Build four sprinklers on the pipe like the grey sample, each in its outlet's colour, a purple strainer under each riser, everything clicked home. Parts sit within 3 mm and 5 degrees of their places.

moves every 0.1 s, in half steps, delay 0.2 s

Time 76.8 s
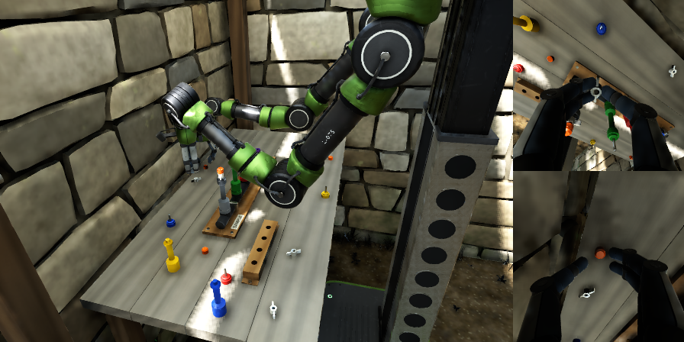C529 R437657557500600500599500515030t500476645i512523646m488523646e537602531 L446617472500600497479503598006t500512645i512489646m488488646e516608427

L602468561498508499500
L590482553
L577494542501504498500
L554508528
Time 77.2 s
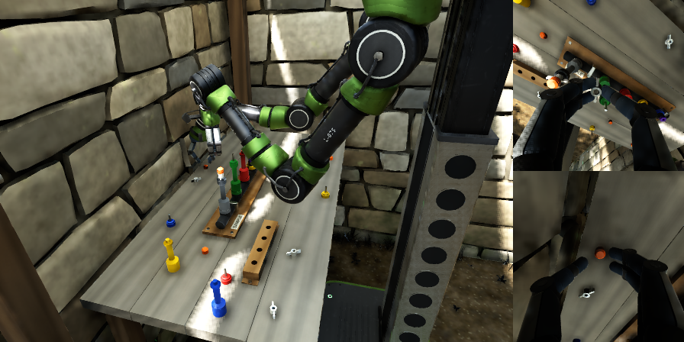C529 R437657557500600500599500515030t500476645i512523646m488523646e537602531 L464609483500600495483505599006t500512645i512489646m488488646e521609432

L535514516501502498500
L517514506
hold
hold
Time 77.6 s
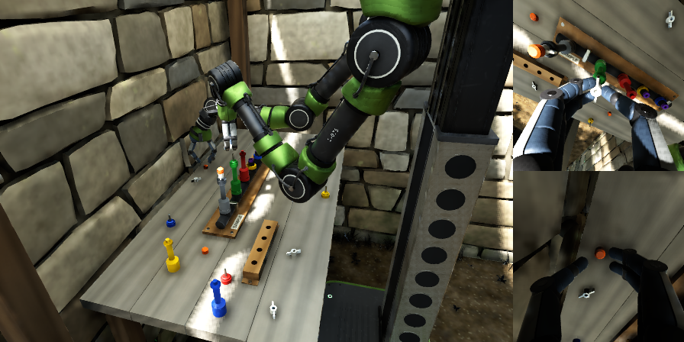C529 R437657557500600500599500515030t500476645i512523646m488523646e537602531 L474610489501600495485505599006t500512645i512489646m488488646e526611434

hold
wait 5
R503516499 L501504498
R503532497 L500512500
R503540497 L500518500
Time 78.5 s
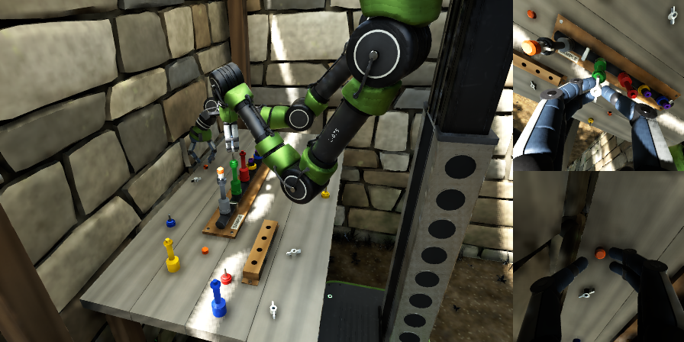C529 R437657557500600500599500515030t500476645i512523646m488523646e537602531 L475611490501600495486505599006t500512645i512489646m488488646e527611434

R503532497 L500524500
R501518498 L503532499
L503538497
L503534499
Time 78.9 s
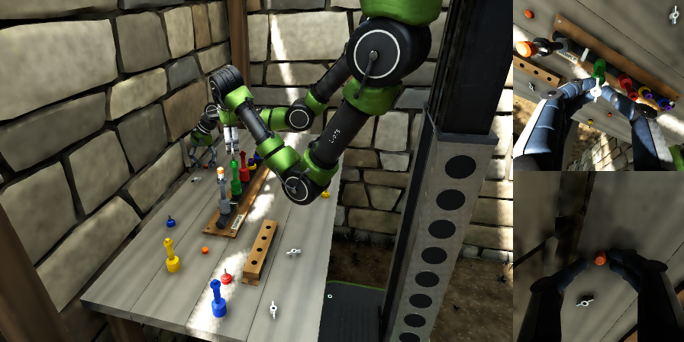C529 R437662557500600500599500515030t500476645i512523646m488523646e537602531 L474613490501600495486505599006t500512645i512489646m488488646e528612433

L501524498
R503498499
hold
hold
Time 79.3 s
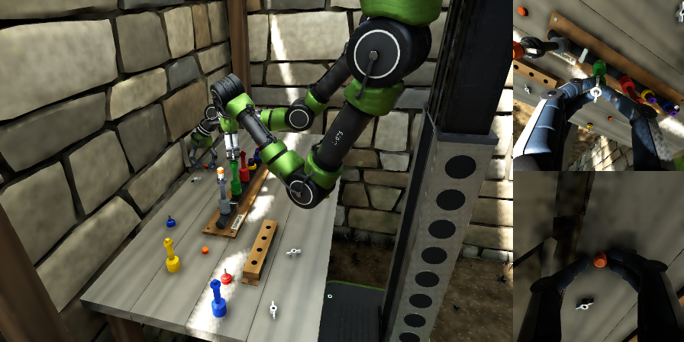C529 R437663557500600500599500515030t500476645i512523646m488523646e536602531 L474619490501600495486505599006t500512645i512489646m488488646e530613431

hold
Rt500504500i500496500m500496500 Lt500495499i500504499m500506498
Rt500505500 Lt500498499i500501499m500502499
Rt500505500i500495500m500496500 Lt500501500i500499500m500499500
Rt500505500i500495500m500496500 Lt500502500i500498500m500498500
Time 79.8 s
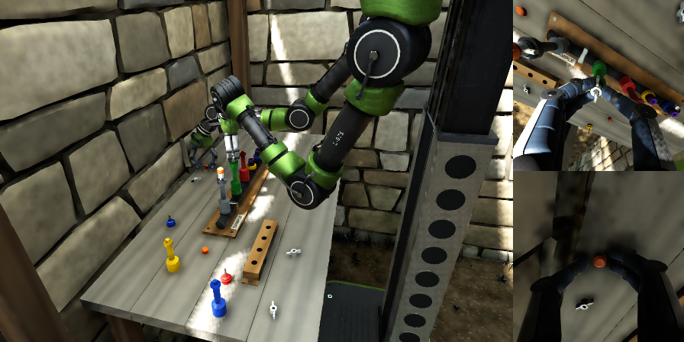C529 R437663557500600500599500515028t500477645i512522646m488523646e537602531 L474620490501600495486505599006t500512645i512489646m488488646e531614430

Rt500505500i500496500m500496500 L503500499t500503500i500497500m500497500
Rt500505500i500495500m500496500 Lt500504500i500495500m500495500
Rt500505500i500495500m500496500 Lt500512500i500487500m500487500
Rt500505500i500495500m500496500 Lt500516500i500484500m500484500
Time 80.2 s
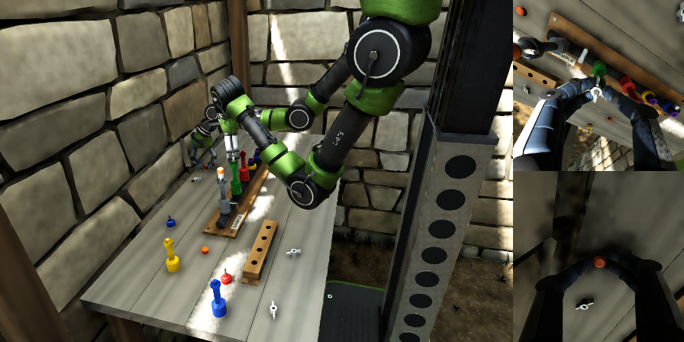C529 R437663557500600500599500515017t500483645i512516646m488518646e537602531 L474620490501600495486505599010t500514645i512487646m488486646e531614430

Rt500499500i500501500m500496500 Lt500514500
Rt500504498i500497498m500498499
Rt500512494i500490496m500492497 Li500496500
Rt500517492i500487495m500490496
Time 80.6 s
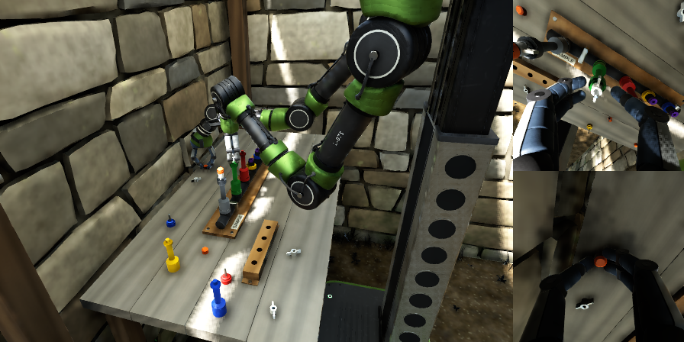C529 R437663557500600500599500515011t500486646i512514647m488514647e537602531 L475620490501600495486505599039t500529645i512473646m488472646e531614430

Rt500515494m500490496
hold
Rt500512495m500489496 L501496498
L501486498
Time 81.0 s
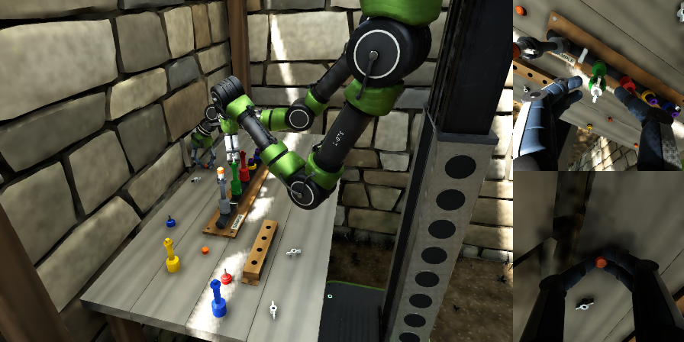C529 R437663557500600500599500515008t500489644i512514646m488514646e537602531 L474620490501600495486505599045t500532645i512469646m488469646e531614430

L501472498
L498456493500498500500
R503496499 L491444482500494500500
R501484498 L481444462500490500500
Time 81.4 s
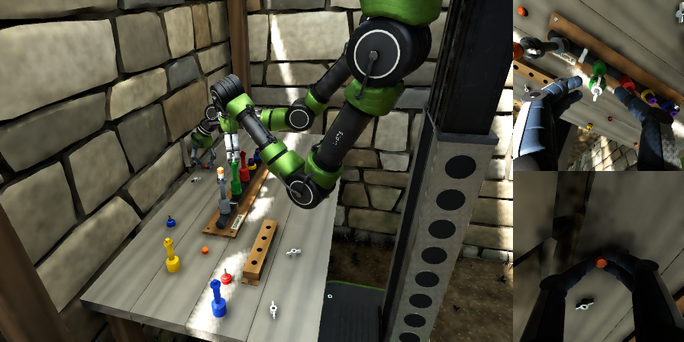C529 R437663557500600500599500515008t500489644i512514646m488514646e537602531 L474618490501600495486505599045t500532645i512469646m488469646e530613431

R501466496500498500500 L470448437502484501500
R503444491500496500500 L465462408502478501500
R509430480501492498500 L466472388502472501500
R518422458501486498500 L470486374502468501500
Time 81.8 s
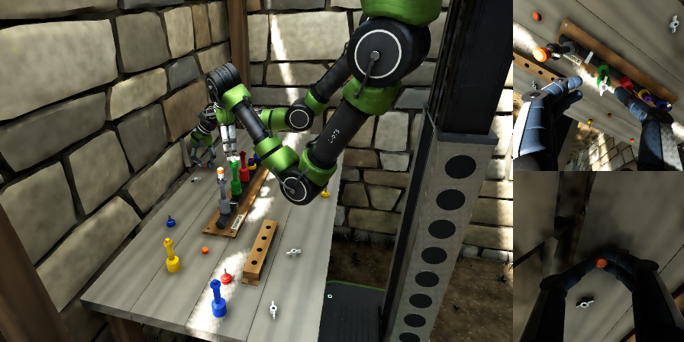C529 R437661557499600500599501515008t500489644i512514646m488514646e537602531 L472610485501600495481505598045t500532645i512469646m488469646e525611432

R530422434501482498500 L476496368501464503500
R543424413501478498500t500513494i500486495m500488495 L484506364501462503500
R552426401501474496500t500515493i500485494m500487494 L490512364501462503500
R558426395499470496500t500517492i500483493m500485493 L496518366502460501500
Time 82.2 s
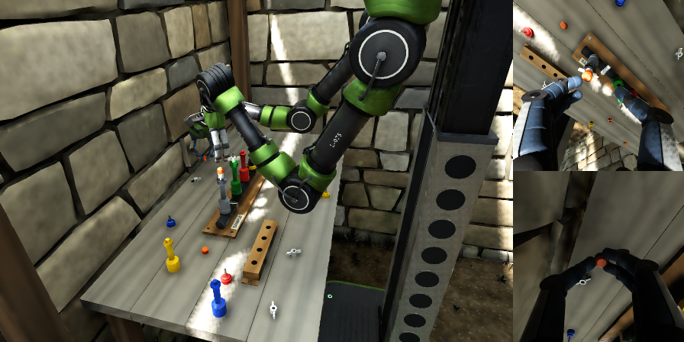C529 R439650552500600500598500521008t500489644i512514646m488513646e539604529 L466606466501600498464503593045t500532645i512469646m488469646e525613424

R559426393499468496500t500518491m500485493 L500522367500460500500
R560424395499466496500i500483493 L502526368499462502500
R560424395502464494500 L505530369499464502500
R561422398502464494500 L507532370499468502500
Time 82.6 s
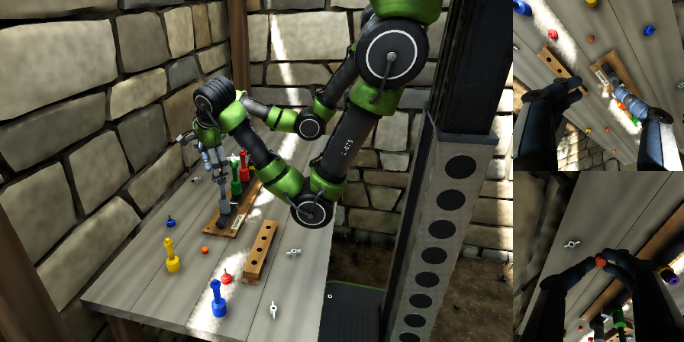C529 R448637535501600501593499537007t500489644i512513646m488513646e544608523 L464609443501600499444501583045t500532645i512469646m488469646e530616414

R561422398502464494500 L511536371499474502500
R561422398501466496500 L513538372499482502500
R562424396501466496500 L514542374499490502500
R561432398499470496500 L514544374
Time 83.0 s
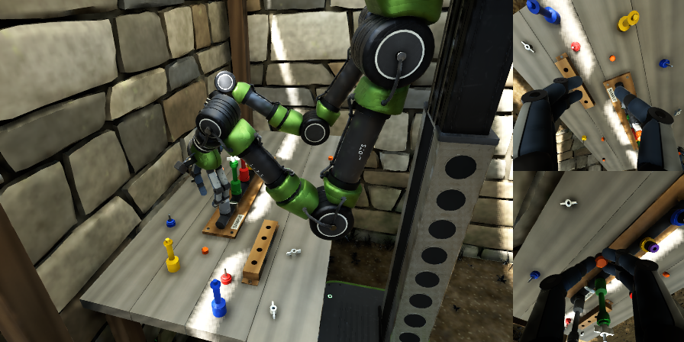C529 R458624518503600503584496555007t500489644i512513646m488513646e546610518 L465614421500600500429500570045t500532645i512469646m488469646e539619407

R559442399499474496500 L513548378498498499500
R551456409499480497500 L511550384
R543472421501484498500 L510550392
R531490443501490498500 L509548408
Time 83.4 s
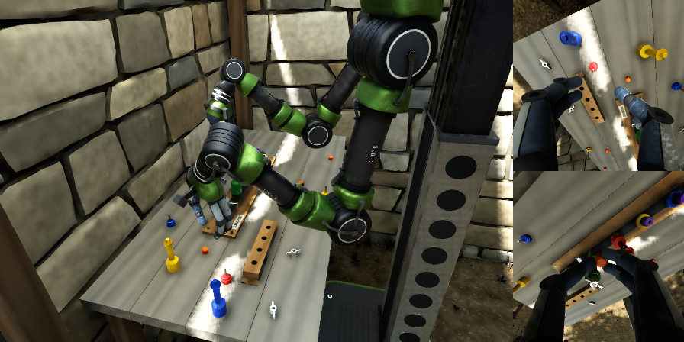C529 R468613501504600504572494569007t500489644i512513646m488513646e546610512 L467622400500600500426500567045t500532645i512469646m488469646e546620404

R521504463501494498500t500512495i500487495m500490496 L508544425
R513508481t500511496 L506538449
L504530470
Rt500512495 L502518486
